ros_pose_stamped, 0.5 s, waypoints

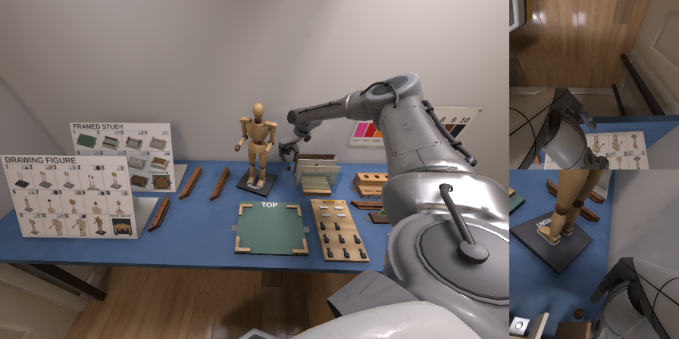R 678 -520 69, -15 -19 -97, 71 66 -24, 16, tips 15 28 135, 17 73 135, 7 47 80, -11 43 71. L 431 453 137, 99 15 6, -10 26 96, 28, tips 14 -20 135, 16 -82 136, 7 -47 80, -11 -44 71. Base. Head -28 42. Camera 128 -39 647, 66 -34 -67, -46 -89 0
right_pose: {position: {x: 0.6778, y: -0.5198, z: 0.0691}, orientation: {x: -0.396, y: -0.910, z: 0.118, w: 0.033}}
right_gripper: {position: 0.0162}
right_thumb: {thumb_x: 0.0148, thumb_y: 0.0278, thumb_z: 0.1345}
right_index: {index_x: 0.0167, index_y: 0.0734, index_z: 0.1352}
right_middle: {middle_x: 0.0068, middle_y: 0.0470, middle_z: 0.0804}
right_ring: {ring_x: -0.0107, ring_y: 0.0435, ring_z: 0.0714}
left_pose: {position: {x: 0.4313, y: 0.4532, z: 0.1370}, orientation: {x: 0.370, y: 0.576, z: 0.481, w: 0.547}}
left_gripper: {position: 0.0278}
left_thumb: {thumb_x: 0.0136, thumb_y: -0.0202, thumb_z: 0.1345}
left_index: {index_x: 0.0163, index_y: -0.0818, index_z: 0.1356}
left_middle: {middle_x: 0.0070, middle_y: -0.0467, middle_z: 0.0798}
left_ring: {ring_x: -0.0106, ring_y: -0.0437, ring_z: 0.0710}
base: {forward: 0.0000, left: 0.0000, turn_left: 0.000}
head: {pan: -0.483, tilt: 0.734}

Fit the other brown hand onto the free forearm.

right_pose: {position: {x: 0.6795, y: -0.5176, z: 0.0324}, orientation: {x: -0.396, y: -0.910, z: 0.118, w: 0.033}}
right_gripper: {position: 0.0163}
right_thumb: {thumb_x: 0.0150, thumb_y: 0.0278, thumb_z: 0.1346}
right_index: {index_x: 0.0168, index_y: 0.0737, index_z: 0.1353}
left_pose: {position: {x: 0.4316, y: 0.4533, z: 0.1368}, orientation: {x: 0.370, y: 0.576, z: 0.481, w: 0.547}}
left_gripper: {position: 0.0280}
left_thumb: {thumb_x: 0.0134, thumb_y: -0.0207, thumb_z: 0.1345}
left_index: {index_x: 0.0160, index_y: -0.0814, index_z: 0.1356}
left_middle: {middle_x: 0.0070, middle_y: -0.0467, middle_z: 0.0799}
left_ring: {ring_x: -0.0106, ring_y: -0.0439, ring_z: 0.0707}
head: {pan: -0.480, tilt: 0.734}
